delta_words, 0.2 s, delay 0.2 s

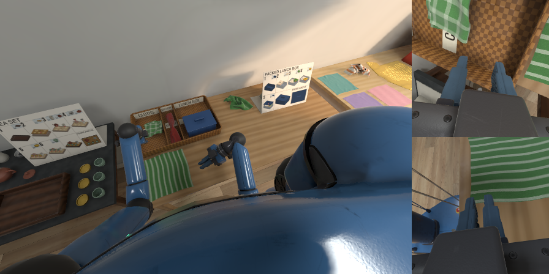R -20 680 245, -75 58 -33, -41 0 91, 12. L -362 687 412, -15 91 40, 32 42 -85, 35. Base. Camera 1597, 0 85 52, 100 0 0

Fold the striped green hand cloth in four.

R right 0 L away 1 tipaway 0 open 3 B500500500
